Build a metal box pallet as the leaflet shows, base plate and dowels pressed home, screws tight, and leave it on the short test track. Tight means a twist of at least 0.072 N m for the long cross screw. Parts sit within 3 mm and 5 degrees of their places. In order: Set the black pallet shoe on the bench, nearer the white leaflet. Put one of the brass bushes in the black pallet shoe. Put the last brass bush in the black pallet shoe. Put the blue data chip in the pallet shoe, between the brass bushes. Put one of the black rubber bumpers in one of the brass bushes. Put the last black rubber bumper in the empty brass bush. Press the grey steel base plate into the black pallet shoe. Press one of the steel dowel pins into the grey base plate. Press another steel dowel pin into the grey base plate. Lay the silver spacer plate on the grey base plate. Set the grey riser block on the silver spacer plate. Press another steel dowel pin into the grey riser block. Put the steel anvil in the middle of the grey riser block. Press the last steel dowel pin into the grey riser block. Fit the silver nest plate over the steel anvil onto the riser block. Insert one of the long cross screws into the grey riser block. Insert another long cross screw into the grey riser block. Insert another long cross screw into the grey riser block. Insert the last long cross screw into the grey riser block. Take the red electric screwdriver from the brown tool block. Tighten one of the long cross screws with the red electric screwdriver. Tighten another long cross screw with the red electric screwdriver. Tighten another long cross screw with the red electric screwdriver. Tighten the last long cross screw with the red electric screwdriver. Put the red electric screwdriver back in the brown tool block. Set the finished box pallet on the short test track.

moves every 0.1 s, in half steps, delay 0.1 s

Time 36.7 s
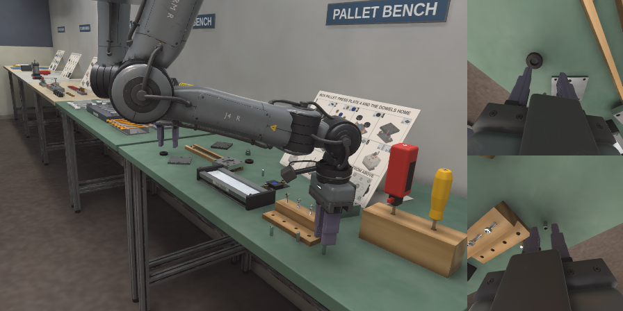C517 R552593417500600500521500402022e466518399 L444592579500600500598500480046e425524492

L489514509500496500500
hold
hold
hold
L500514500
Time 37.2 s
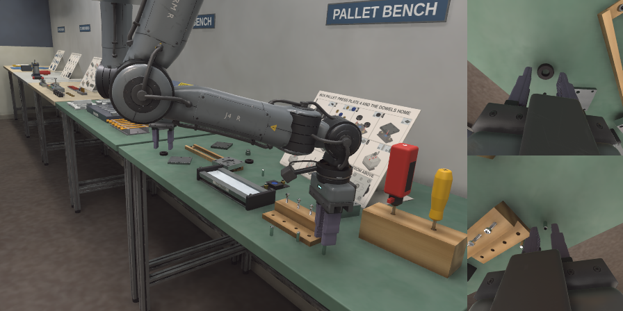C517 R552593417500600500521500402022e466518399 L439595583500600500599500486046e426524495

L500526500
L501528498
L503524499
hold
L500504500
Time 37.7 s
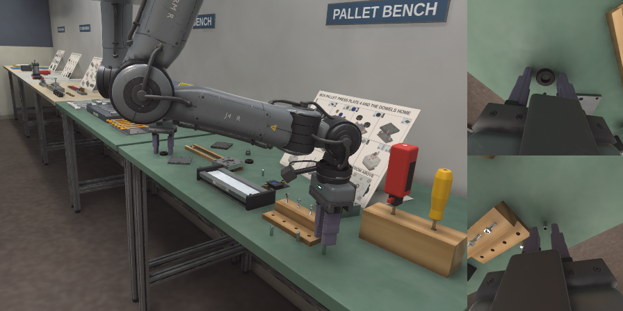C517 R552593417500600500521500402022e466518399 L439601583500600500599500486046e426524496

L500502500
L500502500500500500460
L500502500500500500460
L500502500500500500460
hold
L500502500500500500460
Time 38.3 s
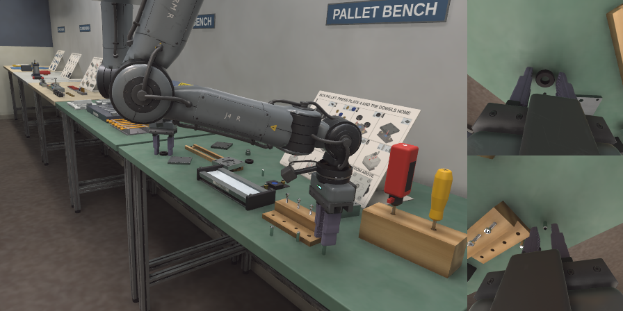C517 R552593417500600500521500402022e466518399 L439601583500600500599500485036e427524496

L501502498500500500470
hold
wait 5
L501480498
L506460494500502500500
L525458478500506500500
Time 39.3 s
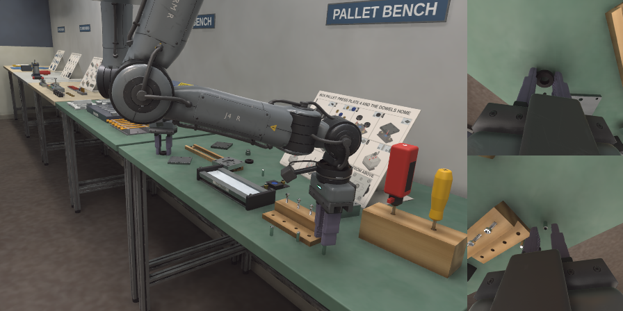C517 R552593417500600500521500402022e466518399 L439599583500600500599500485030e426524495

L548464458500512500500
L565474443500518500500
L573486436500520500500
L575490435500520500500
L575488435498520499500
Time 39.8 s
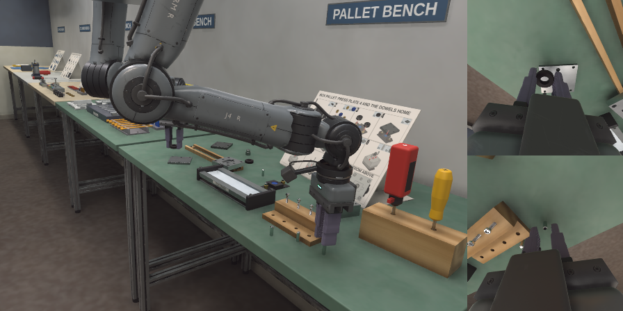C517 R552593417500600500521500402022e466518399 L453591570500600501596501473030e420522487

L577488436498520499500
L577490436500520500500
L577490436500520500500
L575490435498520499500
L578488435498520499500
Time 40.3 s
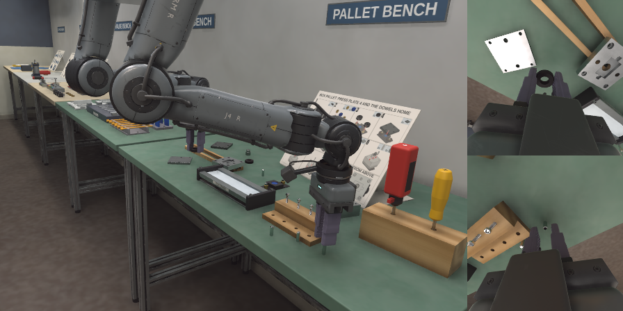C517 R552593417500600500521500402022e466518399 L474588552499600501589501455030e409521490

L578488435498520499500
L577490436498518499500
L578490435498518499500
L578488435500520500500
L576488433500520500500
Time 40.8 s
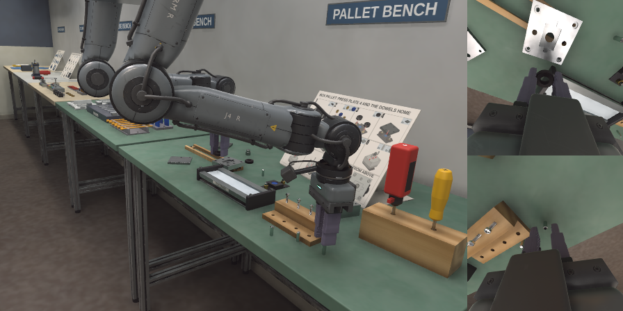C517 R552593417500600500521500402022e466518399 L493585535500600500581500441030e412523500

L576488433498520499500
L576488433498520499500
L576488433498520499500
L577490436500520500500
L570498439500520500500
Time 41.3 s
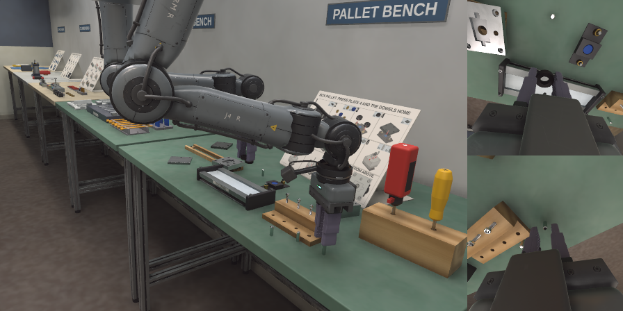C517 R552593417500600500521500402022e466518399 L514582517499600500568501426030e427525506

L560510447498518499500
L538534465498510499500
L518552483
L506552494
L501542498
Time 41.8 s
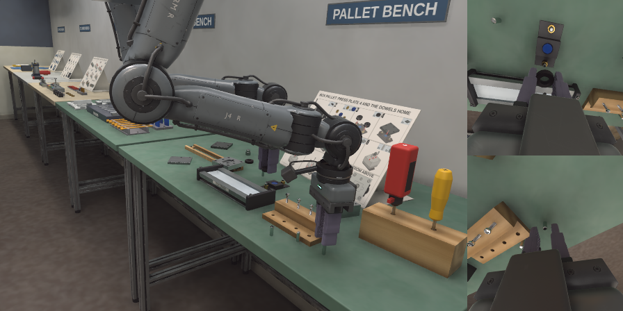C517 R552593417500600500521500402022e466518399 L530588503499600500556501417030e440524505

L499522502
L499506502
hold
hold
L499502504
L497506508500498500500
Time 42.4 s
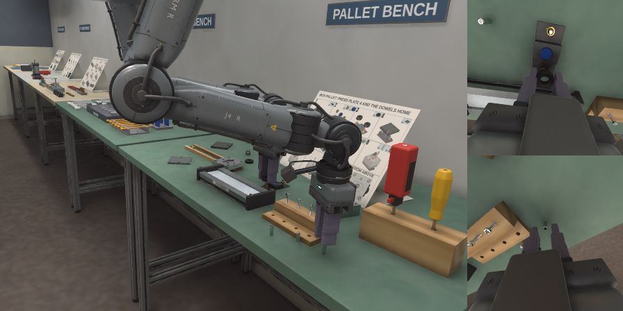C517 R552593417500600500521500402022e466518399 L530594503500600500556500417030e441524504

L498512506
L499516502
L500516500
L500516500
L500518500
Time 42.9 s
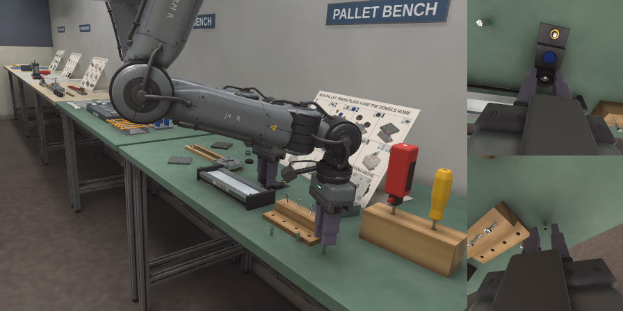C517 R552593417500600500521500402022e466518399 L530597504500600500557500418030e441524504

L501518498501500498511
L500512500
L500504500500500500500
hold
hold
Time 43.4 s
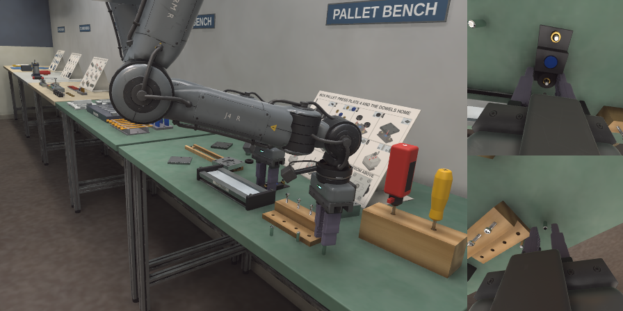C517 R552593417500600500521500402022e466518399 L530600504500600500557500418041e442523504

hold
hold
L500480500
L499458504500500500505
L495452528
L492456555
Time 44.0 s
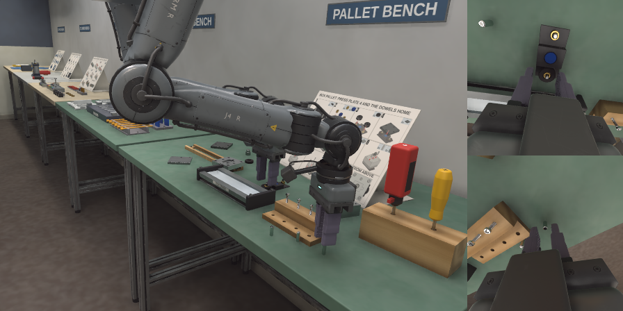C517 R552593417500600500521500402022e466518399 L530594505500600500557500418041e441524504

L487476580
L485496594
L484504598500502500500
L485504601
L485504601
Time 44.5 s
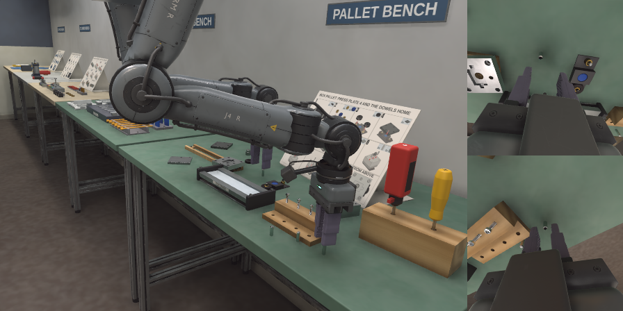C517 R552593417500600500521500402022e466518399 L526590529500600500556500417046e439524507

L485504601
L485504601502502501500
L486504599
L486504592
L487506580
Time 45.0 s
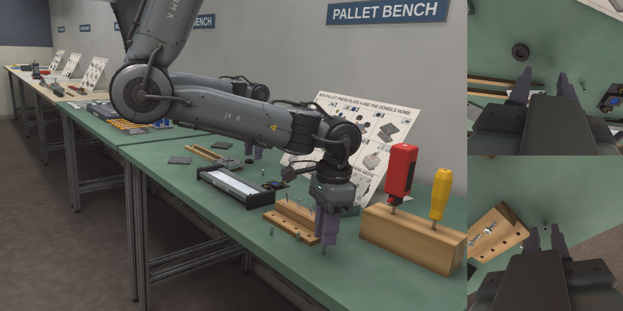C517 R552593417500600500521500402022e466518399 L522592557500600500556500417046e443523514

L491514557500500500500
L496520531
L498516511
hold
hold
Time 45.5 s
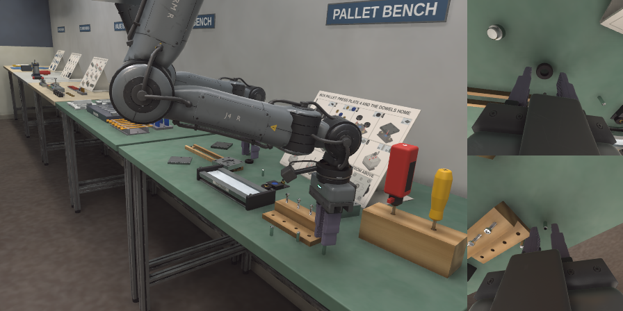C517 R552593417500600500521500402022e466518399 L520595568500600500556500417046e446521519

hold
L502512501
L500524500
L500526500
L499522502
L497514501
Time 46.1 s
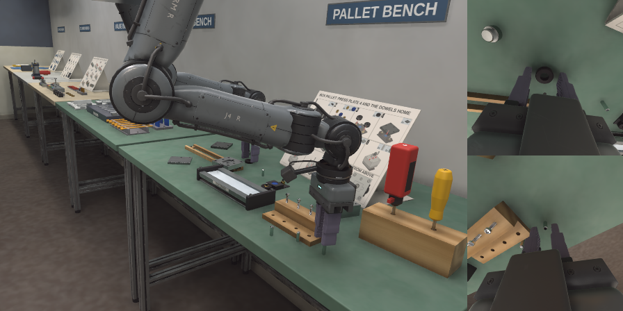C517 R552593417500600500521500402022e466518399 L520599568500600500556500417046e447521520

hold
hold
L500500500500500500460
L500500500500500500460
L500500500500500500460
hold
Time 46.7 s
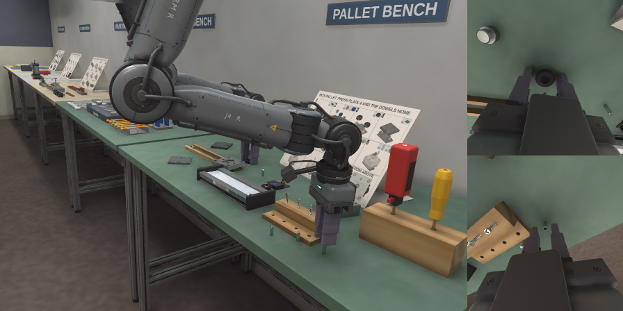C517 R552593417500600500521500402022e466518399 L520601568500600500556500417046e447521521

hold
L500500500500500500463
hold
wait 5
L501476498
L506456492
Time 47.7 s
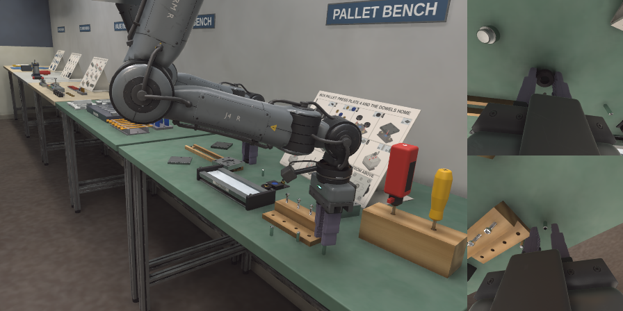C517 R552593417500600500521500402022e466518399 L520601568500600500556500417031e447521521

L517460464
L530472431
L539484410500498500500
L542492405
L543496404500498500500
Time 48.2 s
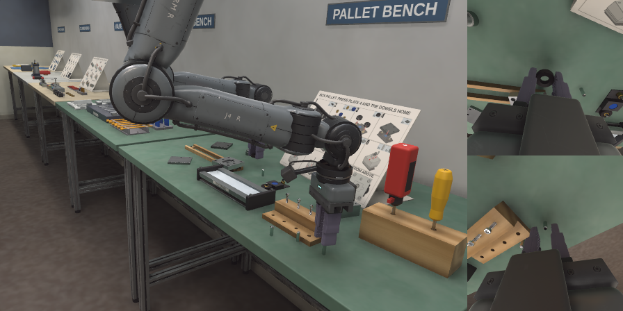C517 R552593417500600500521500402022e466518399 L526592554500600501556500417031e446522515

L545496402
L543496401498498499500
L542496403
L541496407500498500500
L537498417500498500500
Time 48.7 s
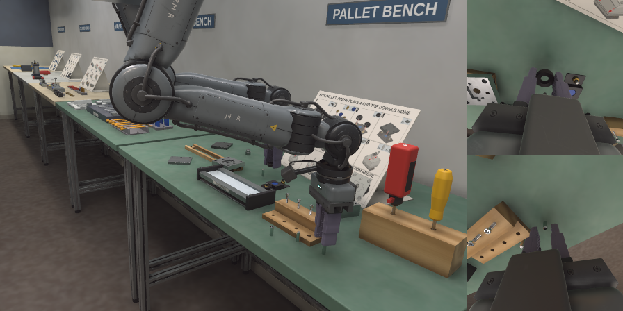C517 R552593417500600500521500402022e466518399 L538591527500600500558500418031e450522509

L526510443
L514520468
L506514487
L501504498500498500500
L499500502
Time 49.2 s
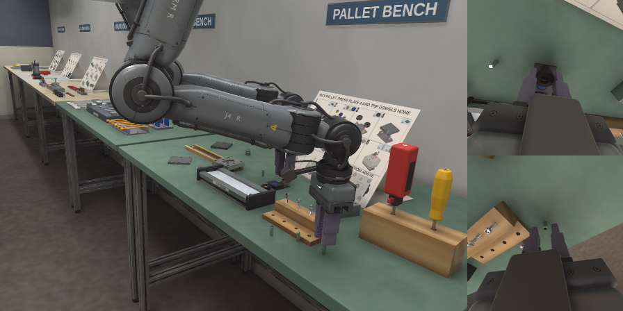C517 R552593417500600500521500402022e466518399 L544593513500600500558500419031e456520506

hold
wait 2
L498502499
L497506498
L497512498
L498516499
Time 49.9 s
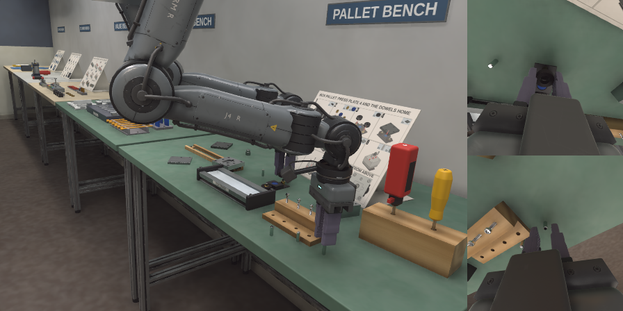C517 R552593417500600500521500402022e466518399 L544594513500600501559500419031e455520506

L500516500
L500518500
L500518500
L500518500500502500510
L501512498
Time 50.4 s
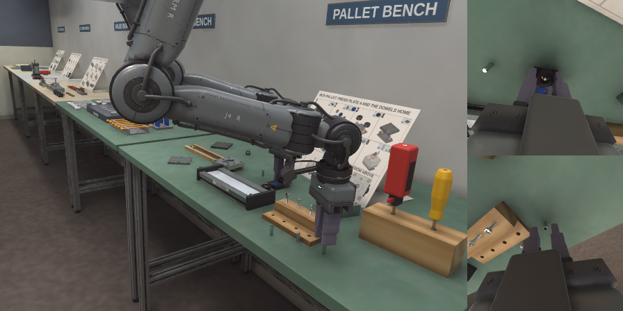C517 R552593417500600500521500402022e466518399 L543599513500600500559500419031e456520506

hold
hold
hold
hold
L500478500
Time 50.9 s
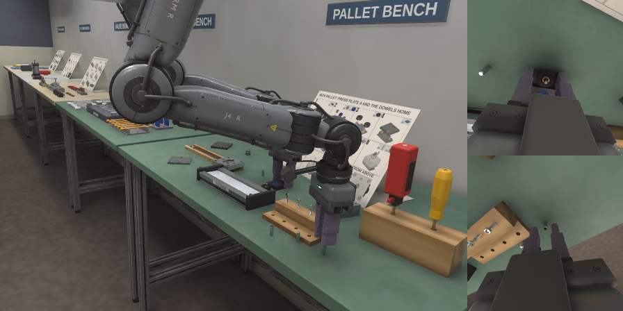C517 R552593417500600500521500402022e466518399 L543600513500600500559500419040e457519506

L498456506500498500540
L486450532500494500540
L472458559500490500533
L461478582499486502500
L456496593499484502500
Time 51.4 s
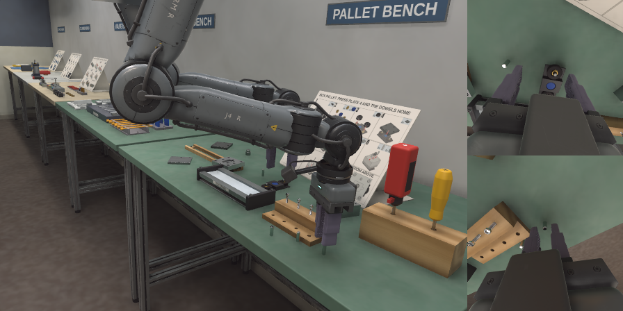C517 R552593417500600500521500402022e466518399 L541591518500600500561500421076e452521507

L455502598500482500500
L455504598500482500500
L455504598500484500500
L454504597502484501500
L454502597502482501500
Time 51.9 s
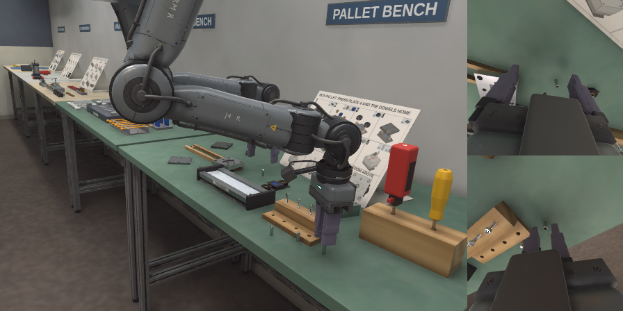C517 R552593417500600500521500402022e466518399 L528590546500600499574499432088e446522512

L455502598500482500500
L455504598500484500500
L455502598502484501500
L455502598502482501500
L455502598500482500500
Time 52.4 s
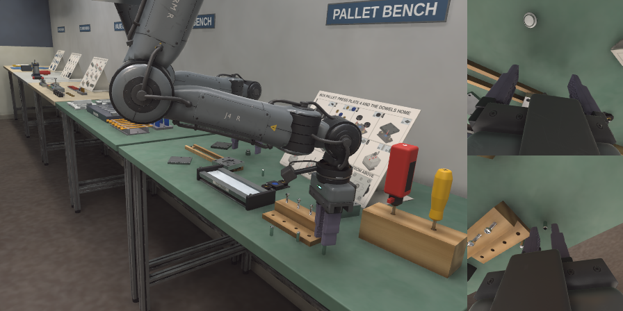C517 R552593417500600500521500402022e466518399 L516591574500600500584500445088e446522519

L457502596500484500500
L455502598503484499500
L455502598503484499500
L455502595500482500500
L460502591500484500500
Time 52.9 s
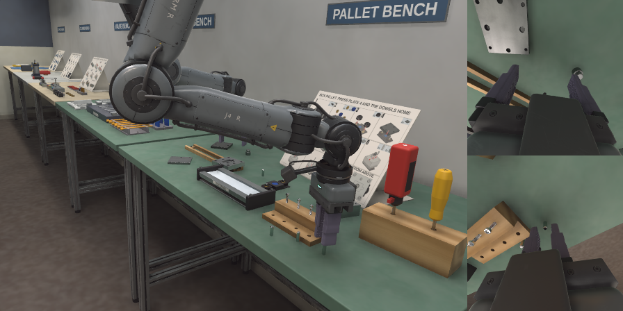C517 R552593417500600500521500402022e466518399 L504592598500600500591500459088e449518531

L464504582500486500500
L474512557502490501500
L484518530502494501500
L493516510
L498506503
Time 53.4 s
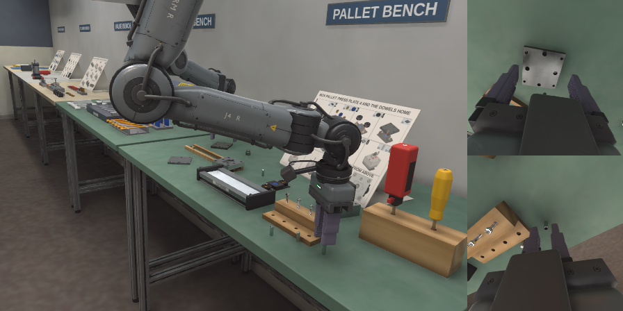C517 R552593417500600500521500402022e466518399 L495595620500600500596500471088e452511545

hold
hold
L497500498
L493504496
L495514497
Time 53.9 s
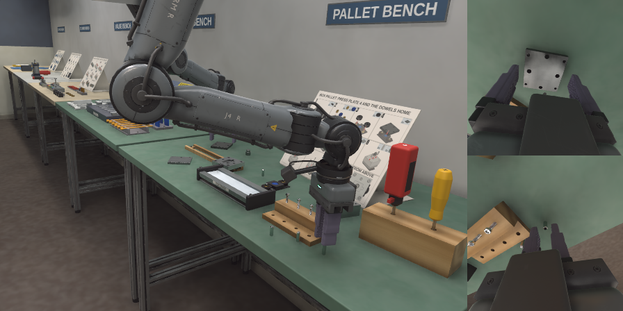C517 R552593417500600500521500402022e466518399 L494595620500600500596500471088e451511546

L498522499
L500520500
L500518500
hold
hold
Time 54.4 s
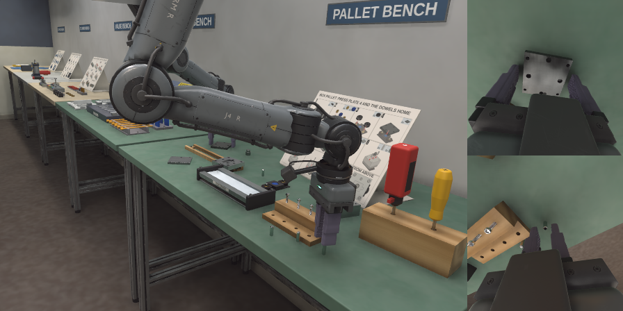C517 R552593417500600500521500402022e466518399 L493601620500600500596500471088e452509547

L500500500
L500502500500500500460
L500500500500500500460
L500498500500500500460
hold
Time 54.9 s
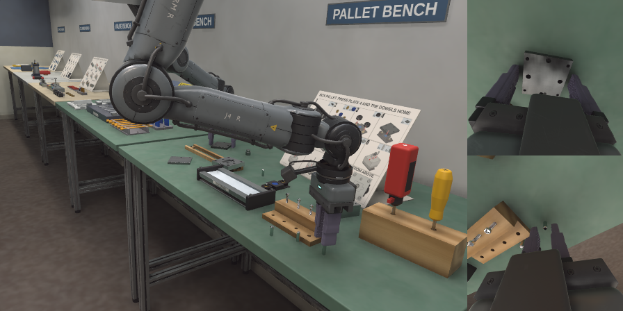C517 R552593417500600500521500402022e466518399 L493600620500600500596500471088e452509547

hold
L500502500500500500460
L500500500500500500490
L500500500500500500490
L500500500500500500490
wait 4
L500478500
L503456495500502500500
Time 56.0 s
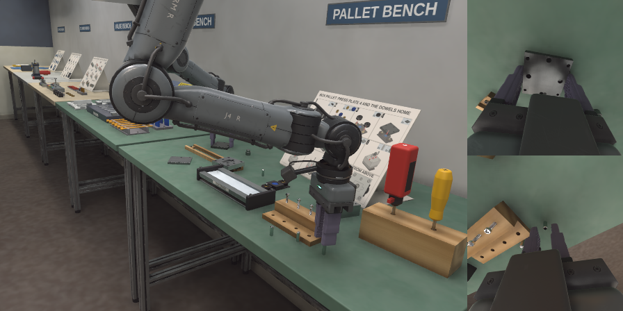C517 R552593417500600500521500402022e466518399 L493600620500600500596500471072e452509547

L512448472500506500500
L524452444500510500500
L533472416500514500500
L538490405500516500500
L540498402500516500500
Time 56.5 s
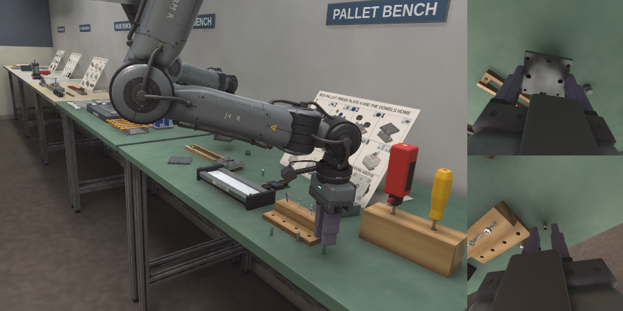C517 R552593417500600500521500402022e466518399 L498589608500600501593500464072e448517534

L540498402498516499500
L540498402498516499500
L540498402500516500500
L538498400500518500500
L538498400499518502500
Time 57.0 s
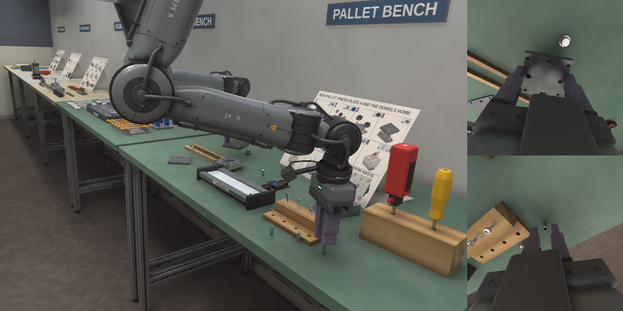C517 R552593417500600500521500402022e466518399 L509589580500600501587500450072e443522519

L541498400499516502500
L542498403498516499500
L538498400498518499500
L538496400500516500500
L540498402500516500500
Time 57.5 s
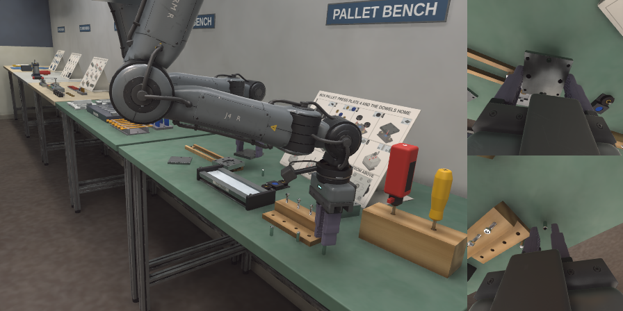C517 R552593417500600500521500402022e466518399 L520589551500600500577500436072e440524511

L540498402500518500500
L540496402498518499500
L540496402498516499500
L538496405500514500500
L534496414500514500500
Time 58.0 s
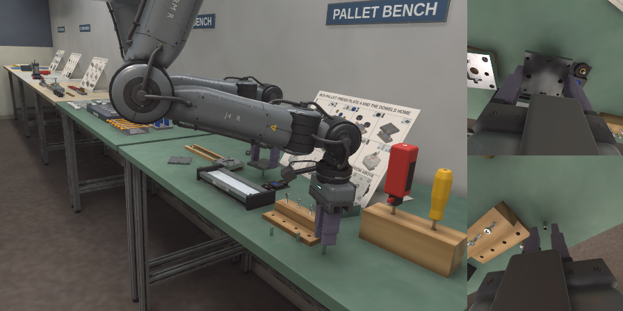C517 R552593417500600500521500402022e466518399 L531589524500600500566500425072e442523507

L527498436500512500500
L519498455498508499500
L508498477
L502496494500502500500
hold
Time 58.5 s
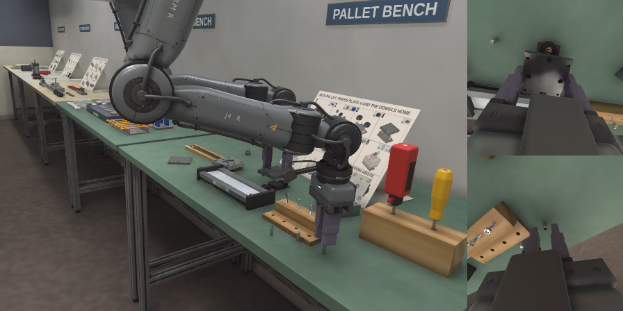C517 R552593417500600500521500402022e466518399 L537589507500600500559500419072e447522505

hold
L502500501
L503506502
L503514502
L502520501
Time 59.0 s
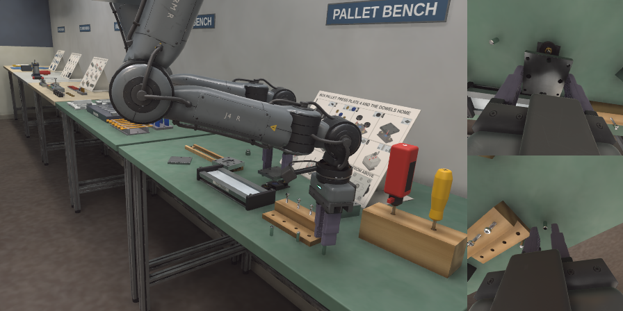C517 R552593417500600500521500402022e466518399 L537590508500600500558500419072e448522505

L500520500
L500518500
L500514500
L500512500
L499512502e501500506
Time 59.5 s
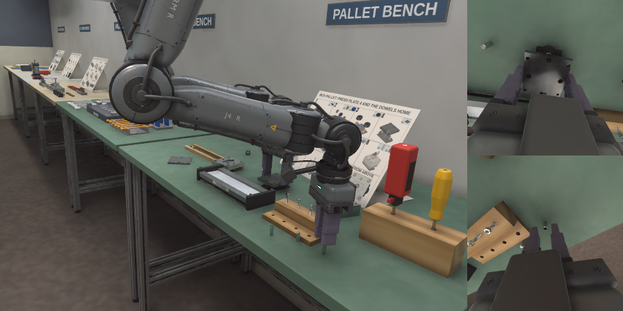C517 R552593417500600500521500402022e466518399 L537596508500600500558500419072e449522504

L499512502e500500507
L496518502
L494522501
L494524501
hold
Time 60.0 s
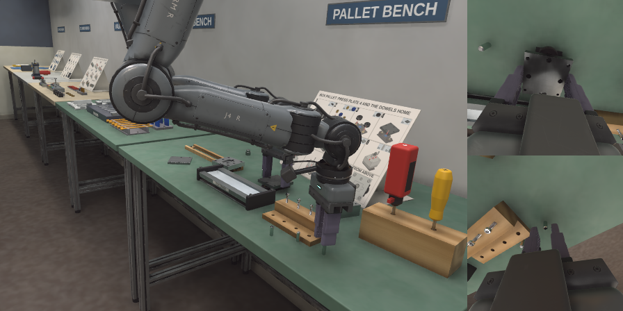C517 R552593417500600500521500402022e466518399 L537597508500600500558500419072e449522505

L494522501
hold
hold
L497510501
L500502500500500500513
L500500500
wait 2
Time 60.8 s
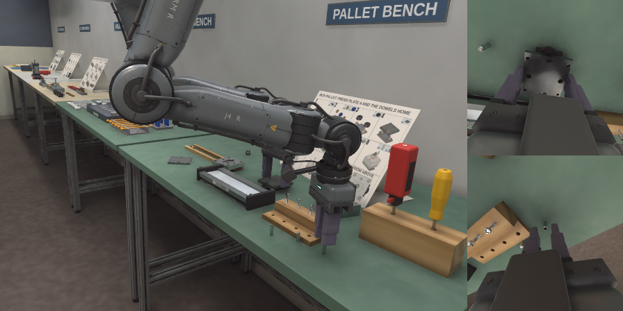C517 R552593417500600500521500402022e466518399 L537597508500600500558500419072e449522505

hold
hold
L498496499
L500480500
L499466504500502500460
